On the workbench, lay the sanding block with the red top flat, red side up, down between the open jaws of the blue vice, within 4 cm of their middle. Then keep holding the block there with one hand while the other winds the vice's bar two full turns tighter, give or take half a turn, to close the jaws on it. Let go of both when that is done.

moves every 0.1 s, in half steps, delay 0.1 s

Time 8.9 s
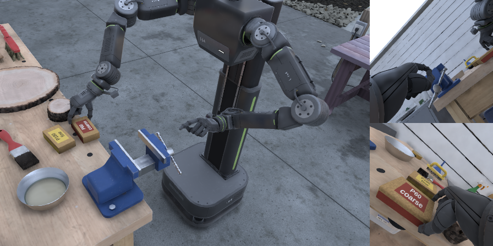C539 R420680463484597481423476440038t512504605i514573605m505537557r492534551l482534546e450610554 L518673444431550447540586531000t528434579i524408602m504466554r492468549l482469546e610631439

R500496502m500500497r500500498l500500498
R500482502
R504464500
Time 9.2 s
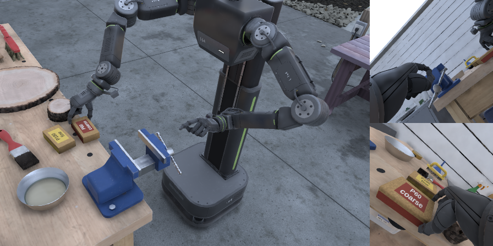C539 R419680463484597481423476440038t512504605i514573605m505537555r492534550l482534545e450610554 L518673444431550447540586531000t528434579i524408602m504466554r492468549l482469546e610631439

R512436495498500500500t504535493m500501498r500501498l500501498e498456500 Le500500500
R523414485496500498500
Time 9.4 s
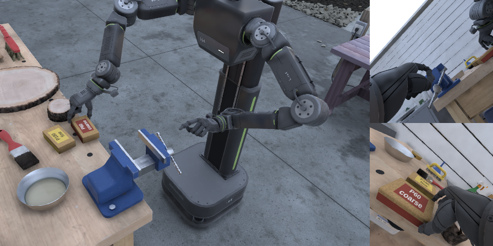C539 R420677463485597481423476440038t512504605i514573605m505537554r492534549l482534544e449607554 L518673444432550447540586531000t528434579i524408602m504466554r492468549l482469546e610631439

R538402472492500496500
R553402459491500491500
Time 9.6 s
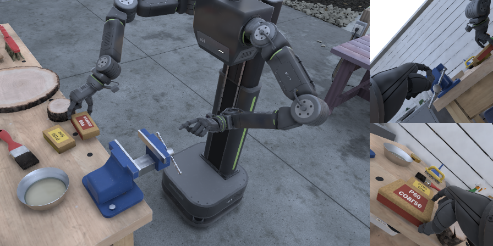C539 R422669461485597480423476441039t513504605i514573605m505538553r492534548l482535543e449601554 L518673444431550447540586531000t528434579i524408602m504466554r492468549l482469546e611631439

R565410448489500491500
R574420440489500489500t503534494r500501499
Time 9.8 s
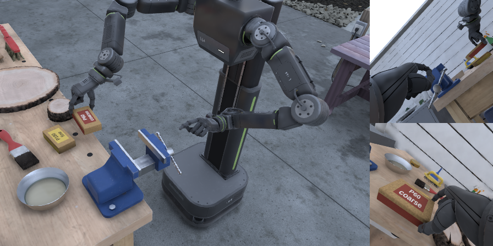C539 R426661457487596477423476442039t513504605i514573605m505538553r492534548l482535543e450598552 L518673444431550447540586531000t528434579i524408602m504466554r492468549l482469546e611631439

R580430437487500491500
R584438433487500491500
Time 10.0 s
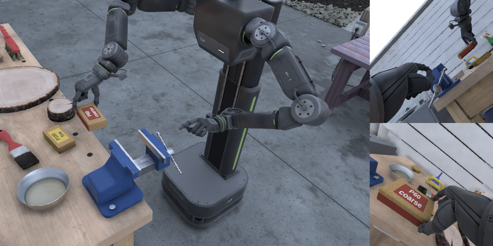C539 R433654452490596474422476442039t513504605i514573605m505538553r492535547l482535543e453595549 L518673444432550447540586531000t528434579i524408602m504466554r492468549l482469546e611631439

R591450429487500491500
R593458426489500491500
